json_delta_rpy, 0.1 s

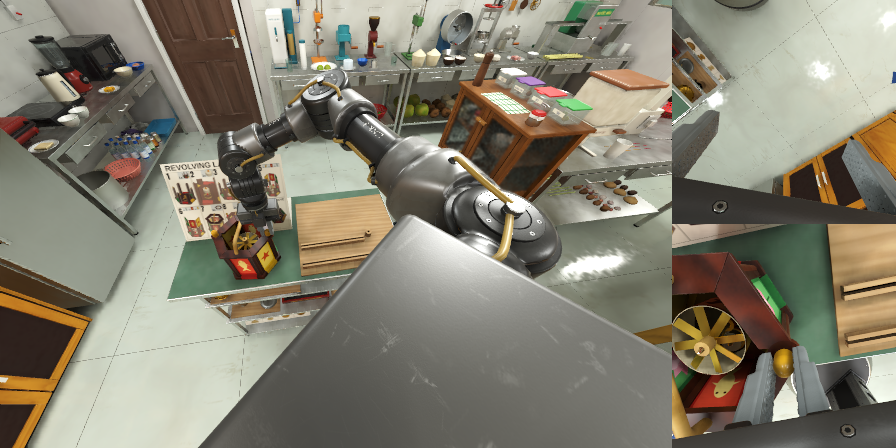R 554 -245 169, 1 0 -100, -62 -79 0, 17. L 483 409 499, 0 0 -100, 0 100 0, 110. Base. Head -49 51. Camera 100 -58 748, 41 -48 -78, -76 -65 0

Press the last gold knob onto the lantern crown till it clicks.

{"right": {"grip": 0.29}}
